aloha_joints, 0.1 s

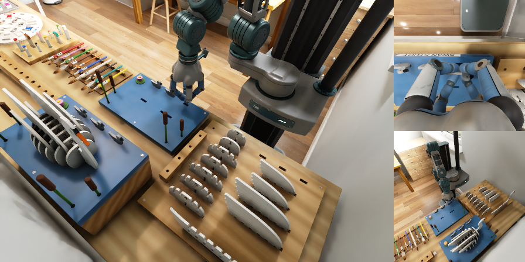R joints 89 -73 1 133 0 46 -60, 324 -237 921, -1 0 -100, 71 71 0, 9, tips 0 -14 155, 13 0 156, 0 13 156, -13 0 156. Torso joints 583. Base. Camera 802 110 1491, -52 -31 -80, -59 81 7
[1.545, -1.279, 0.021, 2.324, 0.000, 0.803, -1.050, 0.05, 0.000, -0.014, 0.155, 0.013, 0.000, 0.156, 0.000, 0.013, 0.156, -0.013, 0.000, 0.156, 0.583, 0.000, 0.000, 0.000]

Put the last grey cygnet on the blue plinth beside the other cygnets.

[1.550, -1.280, 0.038, 2.348, -0.002, 0.750, -1.053, 0.00, 0.000, -0.004, 0.149, -0.005, -0.002, 0.145, 0.001, -0.004, 0.145, 0.004, -0.002, 0.146, 0.583, 0.000, 0.000, 0.000]
